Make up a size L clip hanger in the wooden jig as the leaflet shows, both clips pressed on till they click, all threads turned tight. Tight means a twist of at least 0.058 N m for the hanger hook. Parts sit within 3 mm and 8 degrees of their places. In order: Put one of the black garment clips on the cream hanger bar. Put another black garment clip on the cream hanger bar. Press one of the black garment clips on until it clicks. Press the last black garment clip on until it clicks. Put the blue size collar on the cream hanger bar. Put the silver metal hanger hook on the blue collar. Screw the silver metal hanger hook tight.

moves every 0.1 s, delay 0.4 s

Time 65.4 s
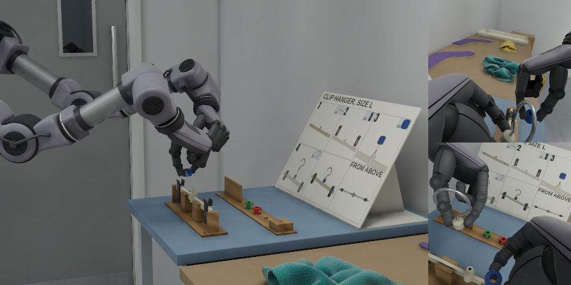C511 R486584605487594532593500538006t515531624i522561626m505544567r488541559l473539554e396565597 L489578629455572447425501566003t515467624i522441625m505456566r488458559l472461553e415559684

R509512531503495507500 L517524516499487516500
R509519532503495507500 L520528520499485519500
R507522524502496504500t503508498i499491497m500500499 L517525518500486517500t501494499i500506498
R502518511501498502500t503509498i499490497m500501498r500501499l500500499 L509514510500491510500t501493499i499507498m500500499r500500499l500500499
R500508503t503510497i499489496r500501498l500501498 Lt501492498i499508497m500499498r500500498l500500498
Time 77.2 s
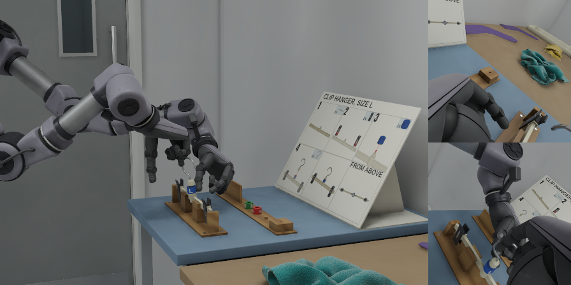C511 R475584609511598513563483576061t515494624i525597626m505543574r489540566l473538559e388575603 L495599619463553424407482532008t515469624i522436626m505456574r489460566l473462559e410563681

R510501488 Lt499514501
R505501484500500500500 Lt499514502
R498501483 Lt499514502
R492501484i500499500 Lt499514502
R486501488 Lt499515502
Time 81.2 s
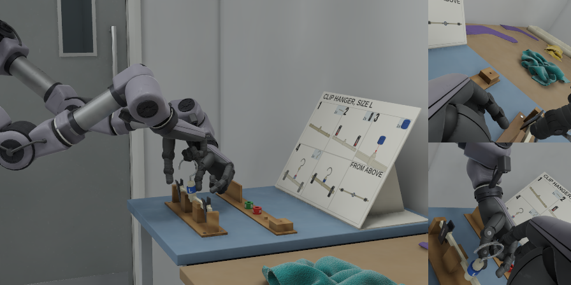C511 R484585607511598514562483576063t515494624i525601624m505543574r489540566l473538559e393570599 L496599619463553424407482532011t515472624i522436625m505456574r489460566l473462559e411563681

R493502498i499495501
Ri499493502
hold
Ri499491502
R497502500 Lt499516501
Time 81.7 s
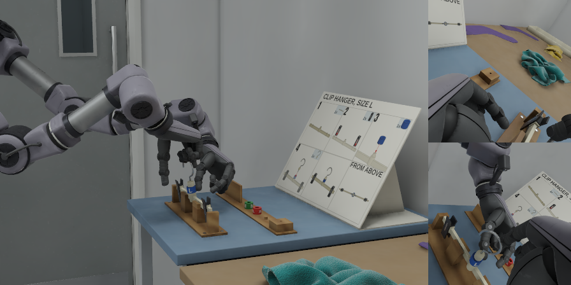C511 R482585603511598514563482576064t515494624i526602625m505543574r489540566l473538559e391572597 L496599619463553424407482532011t515472624i522436625m505456574r489460566l473462559e411563681

R501502503i499490502
R504502507
R499501513i499493501
R492501518 L494503498t499516502
R488501517i500502500
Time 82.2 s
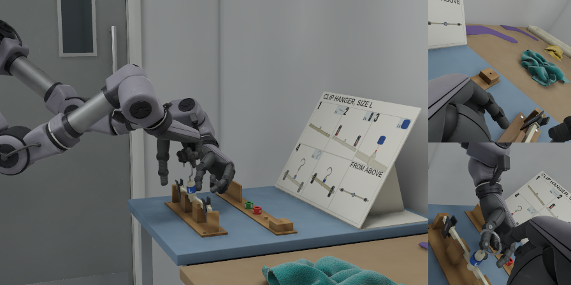C511 R482585604511598514563482576063t515494624i525601625m505543574r489540566l473538559e391571597 L496599619463553424407482532012t515473624i522436625m505456574r489460566l473462559e410563681

R489502512i501505499
R491501504i501505499
R492501499
Ri500502500 Lt499517501
hold
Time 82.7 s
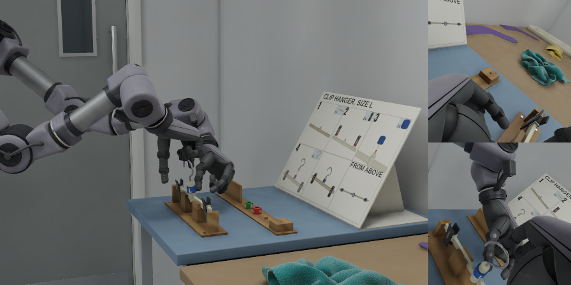C511 R480585611511598514563482576059t515494624i525594627m505543574r489540566l473538559e390572603 L496599620463553424407482532010t515471624i522436625m505456574r489460566l473462559e411563681

hold
hold
hold
Ri500498500
R496502499
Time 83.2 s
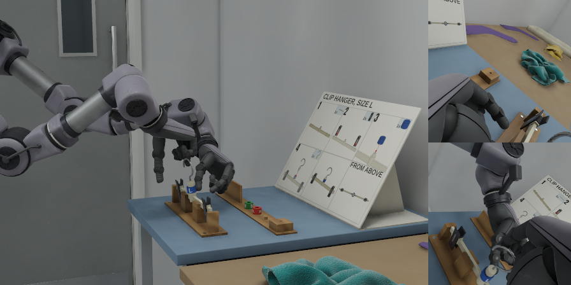C511 R479585611511598514563483576062t515494624i525599626m505543574r489540566l473538559e389573604 L496599620463553424407482532010t515471624i522436626m505456574r489460566l473462559e410563681

hold
hold
Lt499516502
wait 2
R500500502i500497501
R503499504
R505494504 L497503499
R505488503i500501500 L499503499
R504480503 L502503500
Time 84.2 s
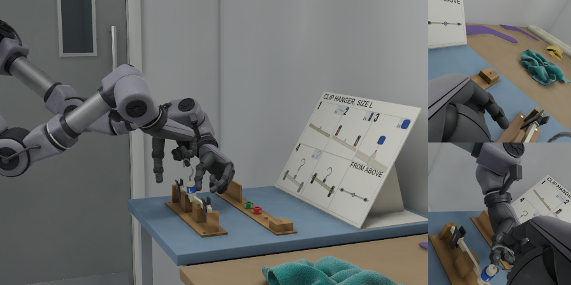C511 R478585611511598514563483576062t515494624i525599625m505543574r489540566l473538559e389574603 L496599620463553424407482532011t515471624i522436625m505456574r489460566l473462559e410563681

R503474503 L505502503
R502470502 L509499511t498512501
R502470501 L514495519
R502474501 L518491525t499501500
R502479501 L519488527t501490499
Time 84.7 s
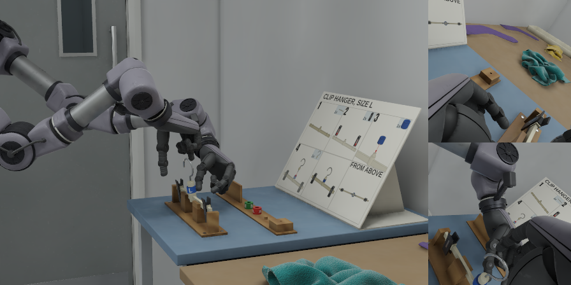C511 R481580613511598514563483576061t515494624i525598626m505543574r489540566l473538559e392570604 L497599620463553424407482532013t516474625i522436626m505456574r489460566l473462559e412561681

R501488501 L512491519t501487499
L504496509t501490499
hold
R499500499
hold
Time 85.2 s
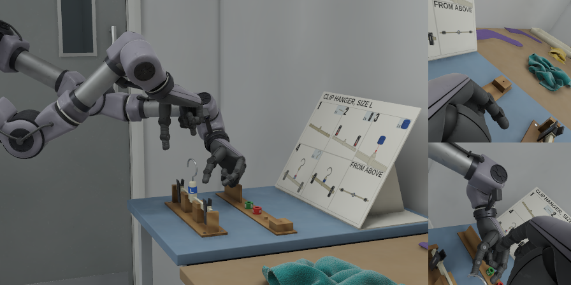C511 R482566613511598513563483576061t515494624i525598626m505543574r489540566l473538559e397563604 L504596629463553424407481533021t514482626i522436625m505456574r489460566l473462559e420551687

hold
hold
hold
hold
hold
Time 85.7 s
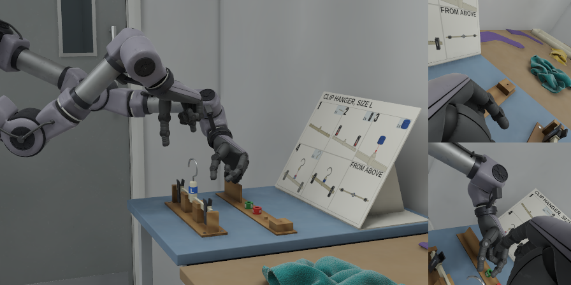C511 R482565613511598514563483576061t515494624i525598626m505543574r489540566l473538559e398563604 L505595631463553424407481532012t515473625i522436626m505456574r489460566l473462559e421549688

hold
hold
hold
hold
hold
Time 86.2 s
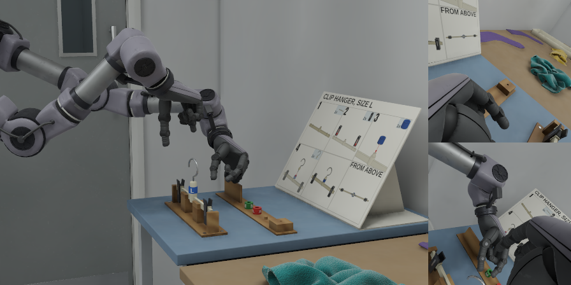C511 R482565613511598514563483576061t515494624i525598626m505543574r489540566l473538559e398563604 L505595631463553424407481532012t515472625i522436625m505456574r489460566l473462559e421549688

hold
hold
hold
hold
hold
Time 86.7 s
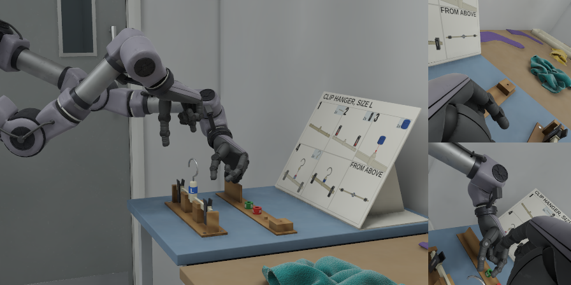C511 R482565613511598514563483576061t515494624i525598626m505543574r489540566l473538559e398563604 L505595631463553424407481532012t515472625i522436625m505456574r489460566l473462559e421549688

done
